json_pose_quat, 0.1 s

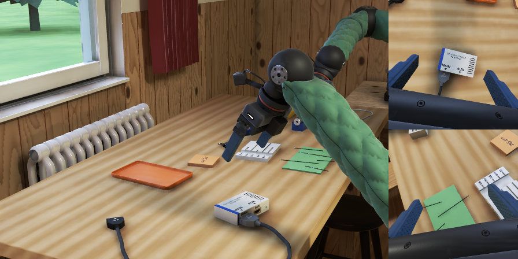R 538 293 137, 9 72 -69, 99 -12 0, 110. L 446 729 175, 51 -5 -86, -9 -100 0, 110. Camera -146 1664 539, 59 -76 -28, -79 -61 -2
{"right": {"position": [0.538, 0.293, 0.137], "rotation": [0.262, -0.687, -0.610, -0.295], "gripper": 0.110}, "left": {"position": [0.446, 0.729, 0.175], "rotation": [0.014, 0.962, -0.045, 0.268], "gripper": 0.110}}

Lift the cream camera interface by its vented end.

{"right": {"position": [0.523, 0.346, 0.127], "rotation": [0.268, -0.685, -0.606, -0.303]}, "left": {"position": [0.441, 0.739, 0.165], "rotation": [0.014, 0.973, -0.056, 0.223]}}
